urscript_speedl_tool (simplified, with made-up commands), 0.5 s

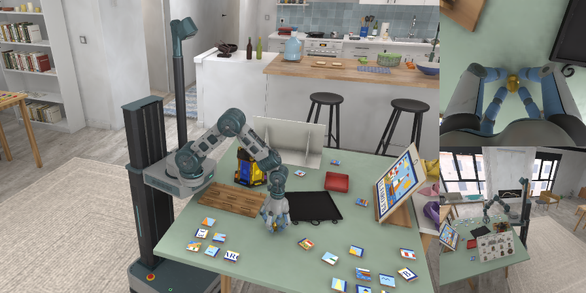R 238 978 1153, 0 100 0, 82 0 -57, 38, tips 0 -28 157, 29 0 157, 0 29 158, -28 0 158. Base. Camera 1801, 0 45 89, 100 0 0

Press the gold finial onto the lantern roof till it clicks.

speedl(in_tool([0.000, 0.000, 0.000, 0.00, 0.00, 0.00]), a=5)
rq_move(225)
set_thumb([0.000, 0.013, 0.000])
set_index([-0.015, 0.000, 0.000])
set_middle([0.000, -0.018, 0.000])
set_ring([0.018, 0.000, 0.000])
set_base([0.000, 0.000, 0.000])
